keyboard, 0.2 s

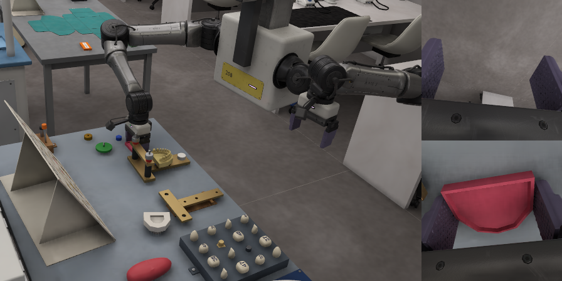R -150 935 1446, 0 100 -1, -58 1 82, 82. L 345 602 1082, 0 100 0, -68 0 74, 94. Base. Camera 948, 7 52 85, 99 -13 0

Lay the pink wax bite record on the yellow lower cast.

R> x8
